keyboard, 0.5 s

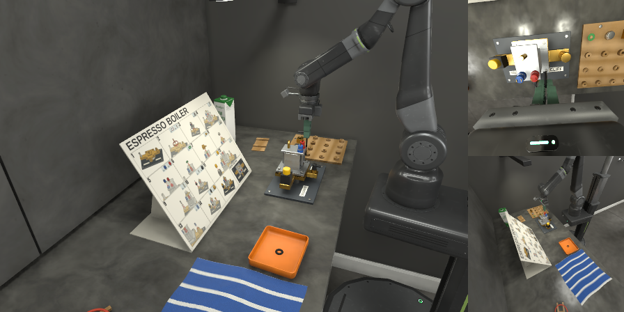R 247 484 1076, 1 100 0, 39 0 92, 4. Base. Camera 664, -2 46 89, 100 4 0

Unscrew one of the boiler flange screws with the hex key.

> d1 w1 x4
